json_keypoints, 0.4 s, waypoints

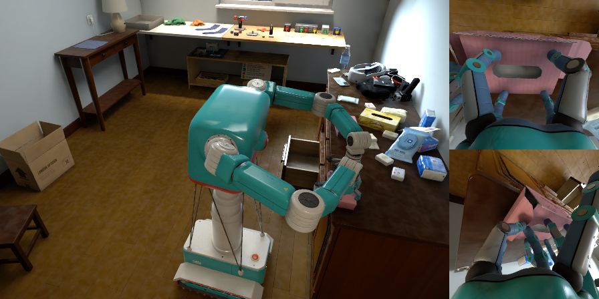R 494 -55 85, 8 42 -90, 17 89 43, 0, tips 0 -5 122, 98 0 106, 0 7 123, -58 0 123. L 512 41 77, -2 3 -100, -77 64 4, 94, tips 0 54 123, 54 0 123, 0 -54 123, -54 0 123. Base. Camera 299 -1032 924, -24 78 -58, 96 29 0
{"right": {"points": [484.8, -106.3, 193.8, 492.8, -64.4, 81.2, 496.1, -46.6, 89.8], "thumb": [0.0, -4.6, 121.7], "index": [98.4, 0.0, 106.5], "middle": [0.0, 6.7, 122.8], "ring": [-57.7, 0.0, 123.0]}, "left": {"points": [514.1, 36.9, 196.9, 467.7, 77.6, 79.2, 555.4, 4.4, 74.8], "thumb": [0.0, 54.0, 123.1], "index": [53.5, 0.0, 122.9], "middle": [0.0, -53.8, 123.2], "ring": [-53.6, 0.0, 122.9]}, "base": [0.0, 0.0, 0.000]}

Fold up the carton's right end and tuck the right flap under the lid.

{"right": {"points": [490.5, -115.3, 182.8, 491.8, -73.3, 69.9, 500.1, -56.9, 77.9], "thumb": [0.0, -5.8, 122.9], "index": [99.0, 0.0, 105.8], "middle": [0.0, 4.2, 122.1], "ring": [-58.2, 0.0, 122.9]}, "left": {"points": [514.7, 36.7, 193.6, 466.9, 78.8, 76.7, 555.4, 5.1, 70.8], "index": [53.5, 0.0, 123.0], "middle": [0.0, -54.8, 123.2], "ring": [-54.2, 0.0, 123.4]}}
